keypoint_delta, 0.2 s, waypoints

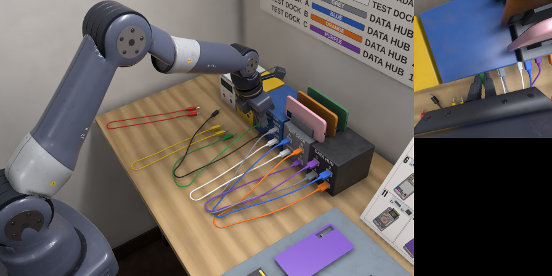R 88 692 845, 24 96 14, 50 0 -86, 10. Camera 771, -6 66 75, 100 9 0

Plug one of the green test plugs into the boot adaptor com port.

R498501499499498512509498494
